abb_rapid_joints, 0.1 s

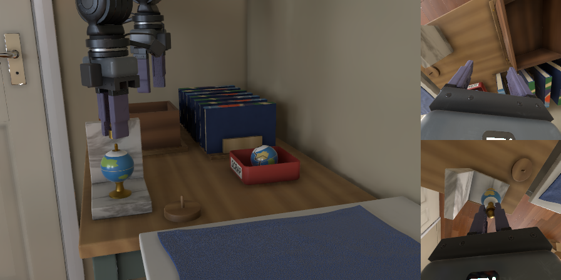R joints 56 -6 -121 73 -55 -25 -74, 272 54 141, 0 0 -100, 90 -45 0, 21. L joints -32 -9 18 113 -12 -80 -6, 221 310 182, 0 0 -100, -4 100 0, 76. Torso joints 720. Base. Camera 650 -562 312, -31 91 -27, 95 31 -2
T_ROB_R: MoveAbsJ [55.6,-5.5,-120.6,73.1,-54.8,-25.3,-73.5], vmax, fine, tool0;
T_ROB_R: g_MoveTo 20.8;
T_ROB_L: MoveAbsJ [-31.7,-8.9,18.0,113.2,-12.2,-80.4,-5.7], vmax, fine, tool0;
T_ROB_L: g_MoveTo 75.7;
Set_torso [720.3];
Set_base [0.0,0.0,0.0];

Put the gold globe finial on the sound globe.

T_ROB_R: MoveAbsJ [55.4,-5.5,-120.7,72.8,-54.5,-25.2,-73.8], vmax, fine, tool0;
T_ROB_R: g_MoveTo 0.0;
Set_base [0.0,-0.1,0.0];
